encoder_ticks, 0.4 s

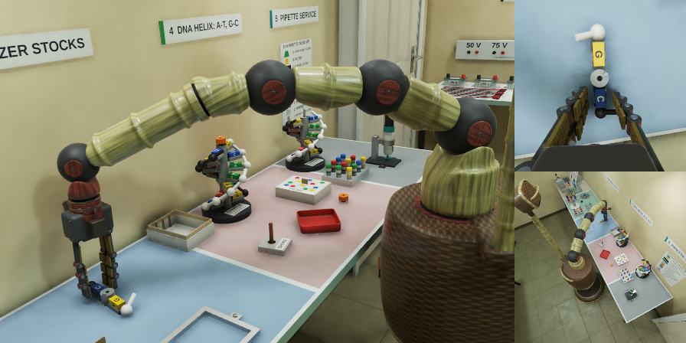R joints -21 63 12 38 3 65 -133, 809 312 33, 1 5 -100, 46 89 5, 44. Torso joints 164. Base. Camera 231 1060 603, 24 -90 -35, -97 -24 -5
1809,2761,2186,2476,2079,2792,537,44,164,0,0,2048

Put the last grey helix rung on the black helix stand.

1795,2705,2203,2520,2069,2789,555,44,164,0,0,2048
